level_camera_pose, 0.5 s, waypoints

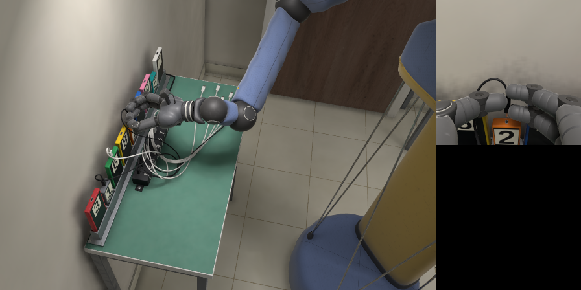R -226 920 816, -95 26 16, 18 6 98, 0, tips 0 -13 159, 15 6 160, -15 11 160. Base. Camera 1889, 3 79 61, 100 -4 0
R443730454405526516518506598000t500500500i500500500m500500500 B500500500

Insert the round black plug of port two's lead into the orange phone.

R442731454405527519521507597000t500506497i500496498m500495498
